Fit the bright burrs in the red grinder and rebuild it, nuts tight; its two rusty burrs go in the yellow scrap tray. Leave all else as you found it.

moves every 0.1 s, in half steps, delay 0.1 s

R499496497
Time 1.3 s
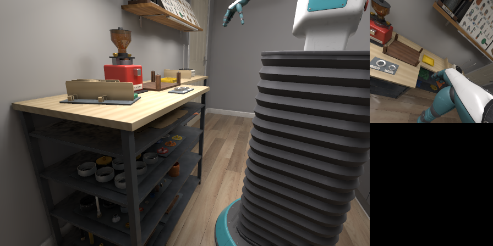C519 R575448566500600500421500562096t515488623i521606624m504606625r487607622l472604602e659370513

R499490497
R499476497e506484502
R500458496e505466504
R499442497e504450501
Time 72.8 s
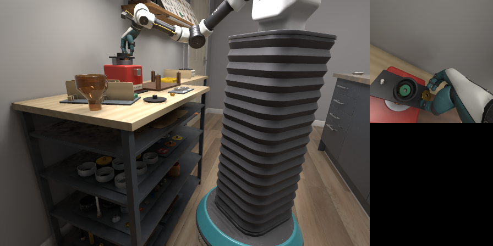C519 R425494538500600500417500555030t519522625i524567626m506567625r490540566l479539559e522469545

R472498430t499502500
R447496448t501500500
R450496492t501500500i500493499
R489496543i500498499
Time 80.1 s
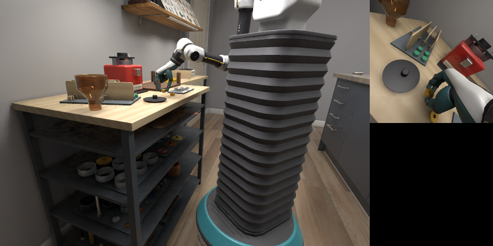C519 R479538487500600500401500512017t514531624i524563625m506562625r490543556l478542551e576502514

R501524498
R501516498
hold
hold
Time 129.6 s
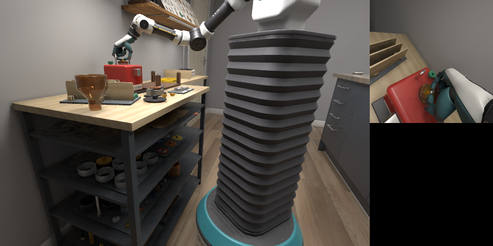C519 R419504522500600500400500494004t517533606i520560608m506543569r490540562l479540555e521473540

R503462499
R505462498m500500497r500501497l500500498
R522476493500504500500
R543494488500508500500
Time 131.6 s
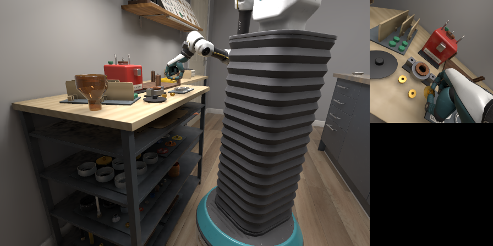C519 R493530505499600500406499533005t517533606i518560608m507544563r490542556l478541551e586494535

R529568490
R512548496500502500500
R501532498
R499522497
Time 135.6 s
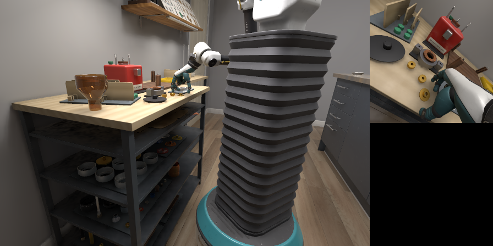C519 R500540503500600500407500537074t516498625i518598626m505576622r490540566l479539560e597495525

Rt499494499m501521501
hold
R499494497t500505501i501499500m500494500
R499474497t500515502i501491500m500488500
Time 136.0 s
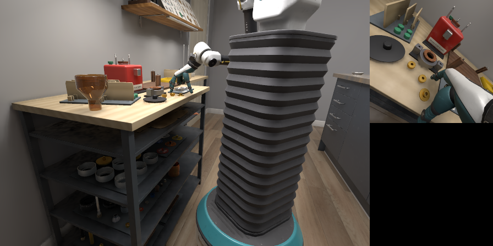C519 R500540503500600500407500537096t515488623i523601626m506606625r490540566l479539560e597495525

R494448498m500488500
R478420502m500488500
R459404506i500494499m500495500
R436404513i500498499m500495500
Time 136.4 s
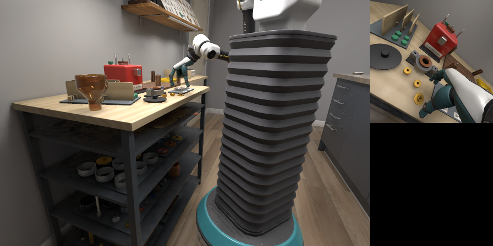C519 R497529504500600500407500537072t515504627i524592626m506590625r490540566l479539560e593496528

R417414516t500501498i500497500m500496500
R405428520t500499499i500501500m500499500
R399438520t500505500i500494500m500495499r500500499l500500499
R394446521t500501500i500497500m501499500r500500501l501500500
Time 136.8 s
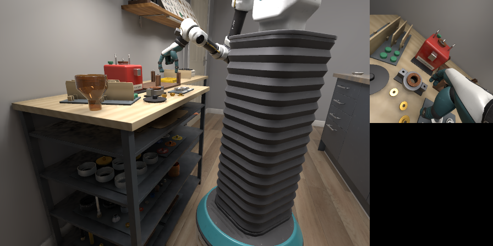C519 R481513508500600500407500536068t515504625i524589626m506587625r490540566l479539560e568491543

R392450520t500503500
R392452520t500506500i500497500m500497500r500501500
R390452521t501519499i499491500m500491499r500500497l500500498
R390454521501500503500t500501500i500499500m500499500r500500499l499500500
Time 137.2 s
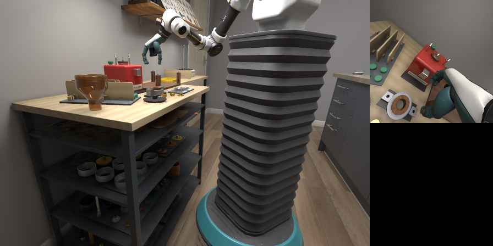C519 R459504512501600500407500537059t515509625i524584626m506583625r490541566l479539560e545480551

R392454522i500503500m500504501r500500501
R392456522m500506501l500500501
R391458524m500503500r500500501
R394472523
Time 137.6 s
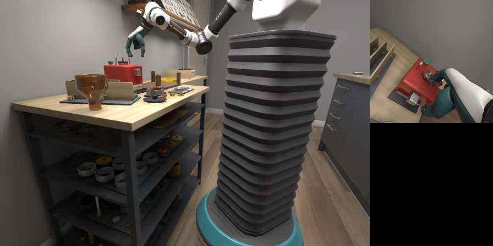C519 R437495517500600500407500537060t515510625i524585626m506585626r490541566l478539559e529478542

R406490519
R434516512
R466534505
R491530501
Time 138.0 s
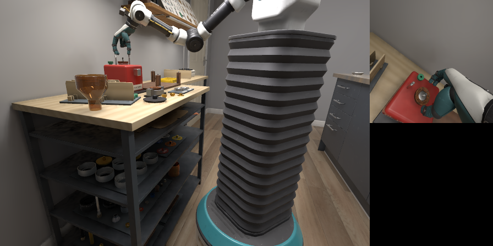C519 R419495521500600500407500537061t515509625i524585626m506585625r490540566l479539559e516475529

hold
hold
hold
hold
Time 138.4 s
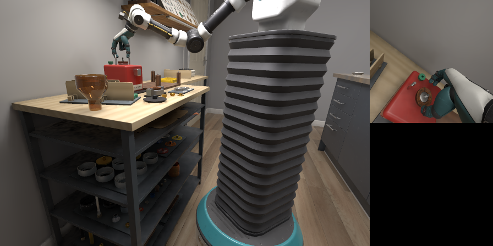C519 R419498521500600501407499537061t515509625i524585626m506585625r490540566l479539559e517477527

R503498499
hold
R506496500
hold
hold
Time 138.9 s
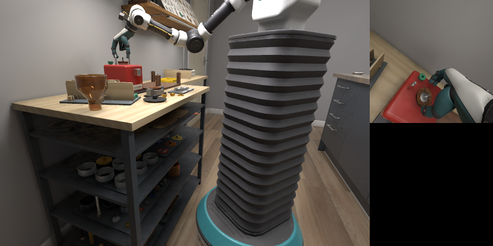C519 R419498521500600501407499537061t515509625i524585626m506585625r490540566l479539559e517477528

hold
R504514500
R504530500499502502500
R504536500
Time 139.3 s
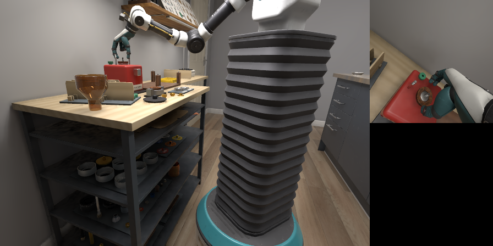C519 R419500521500600501407499537061t515509625i524585626m506585625r490540566l479539559e517477528

R503522499
R503510499
hold
hold
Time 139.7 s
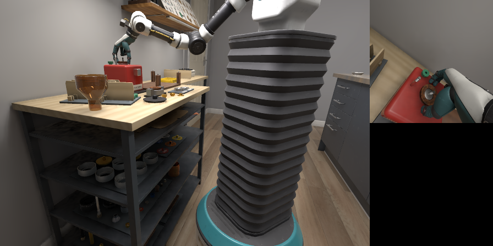C519 R419505521499600500407499537061t515509625i524585626m506585625r490540566l479539559e519479527

hold
hold
hold
R503494499
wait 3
Rt500511500i500489500m500488500
hold
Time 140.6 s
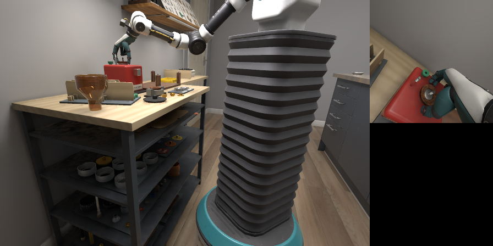C519 R419504521499600500407499537061t515509625i524585626m506585625r490540566l479539559e519479528

Rt500510500i500488500m500488500
Rt500500499i500499499m500499499
Rt501515497i499493498m500493497r500500498l500500499
Rt502531492i498486497m499486495r500500497l500500497
Rt503541488i498481496m499481494l501500497
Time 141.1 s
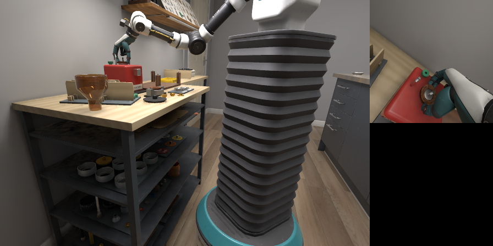C519 R419505521499600500407499537048t516514624i524576625m506577625r490540565l478539559e519479527

Rr500500497
R503488499t503540487i498479495m500479493r500500497l501501498
R503474499l501500498
R503462499r500500497l500500498
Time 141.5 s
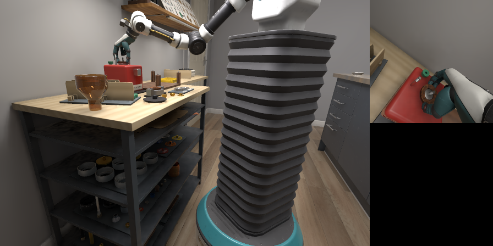C519 R419504521499600500407499538046t516516624i524576625m506577625r490540562l479540556e519479527

R503450499t502540487l500500498
R505448498
R504446500r500501497l500501498
R503444499
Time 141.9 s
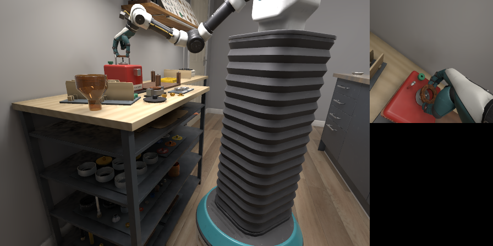C519 R420496521499600500407499537046t515516624i524576625m506577625r490540559l479540553e517477528

R502446501
R503460499r499501499l500501499
hold
hold
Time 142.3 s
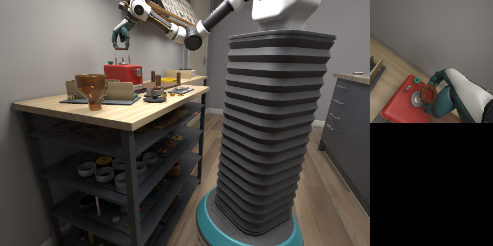C519 R419487521499600500407499537046t515516624i524576625m506577625r490541557l478541552e514473529

Rt504540487r500501499
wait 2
B497497500
B492493500
B485487500
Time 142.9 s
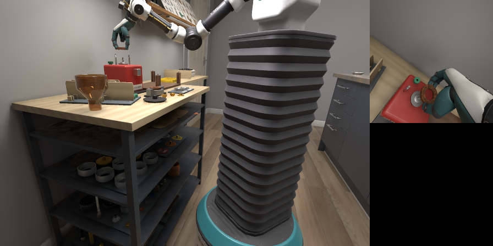C519 R420487521499600501407499537046t515516624i524576625m506577625r490542556l478542551e514473529

R506494507 B480482499
B475477499
B472475499
B469473500
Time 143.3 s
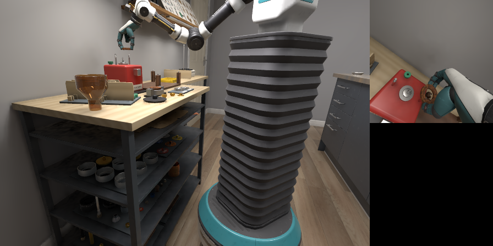C519 R424487534499600500407499538046t515516624i524576625m506577625r490542556l478542551e518473540

B468471500
B468471499
B469472499
B471474499
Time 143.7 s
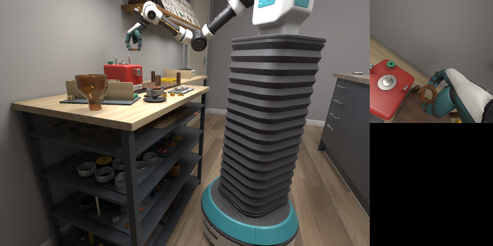C519 R430487551499600500407499538046t515516624i524576625m506577625r490542556l478542551e524473556

B474477500
B478481500
B484486500
B490491499
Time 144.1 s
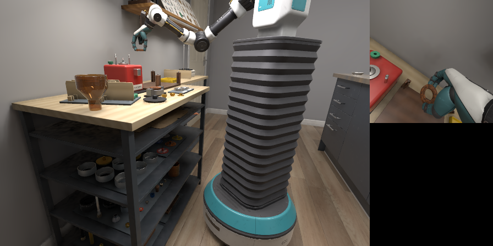C519 R435487564499600500407499538046t515516624i524576625m506577625r490542556l478542551e529473570

hold
hold
hold
hold
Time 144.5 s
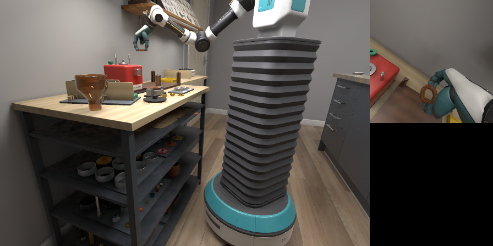C519 R436487566499600500407499538046t515516624i524576625m506577625r490542556l478542551e530473573

hold
hold
hold
hold
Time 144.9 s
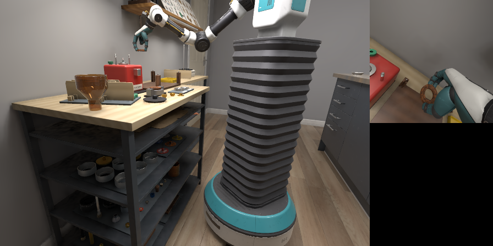C519 R435487566499600500407499538046t515516624i524576625m506577625r490542556l478542551e530473573

hold
R508496512500506500500
R517498530500512500500
R527514559500520500500
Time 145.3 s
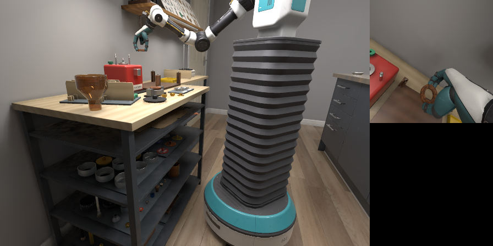C519 R436487567499600500408499540046t515516624i524576625m506577625r490542556l478542551e531473574

R536532577500528500500
R541544592500532500500
R542546594500534500500
R542546594500536500500
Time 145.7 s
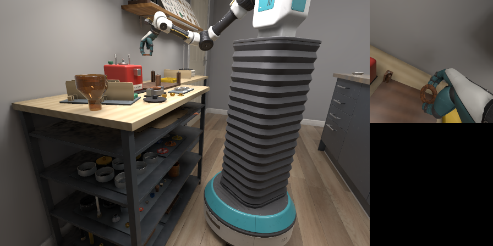C519 R442494583499600500418499557046t515516624i524576625m506577625r490542556l478542551e538470588

R543548592500536500500
R542548594500536500500
R542546594500536500500
R542546594500536500500
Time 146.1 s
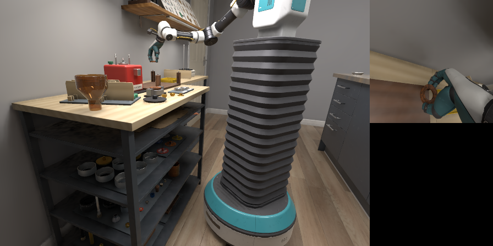C519 R450505603499600500434499575046t515516624i524576625m506577625r490542556l478542551e546462603

R542548594500536500500
R542548594502534501500
R542548594503534499500
R542548594501536498500
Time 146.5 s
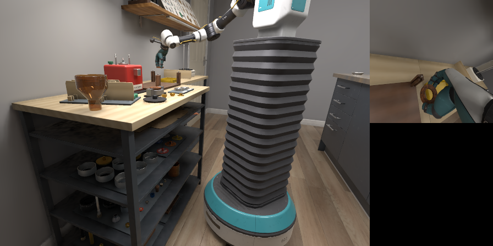C519 R458515622499600501454499589046t515516624i524576625m506577625r490542556l478542551e550454610

R541546590500536500500
R542546588502534501500
R538544582502530501500t505540487r500501500
R529542560500522500500
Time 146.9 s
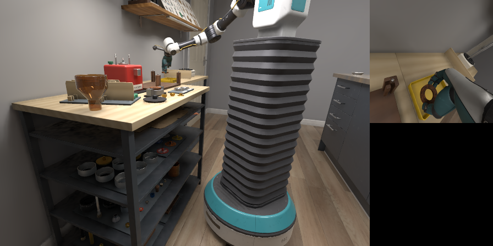C519 R465526641500600501477499597046t515516624i524576625m506577625r490542556l478542551e552457609

R517536530500512500500
R508520507
R503506499503502499500
hold
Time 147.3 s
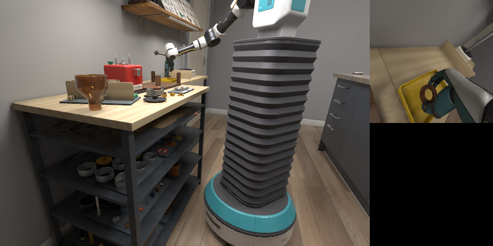C519 R468533648500600500485500599046t516516624i524576625m506576625r490543556l478542551e551464604

hold
hold
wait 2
R502494494
hold
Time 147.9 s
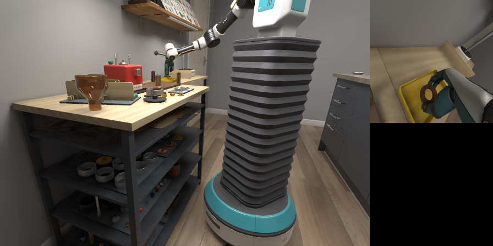C519 R468533648500600501485499599046t516516624i524576625m506576625r490543556l478542551e550465603

hold
hold
R501510498499500502500
R501526498497500501500t502540487
R501538496
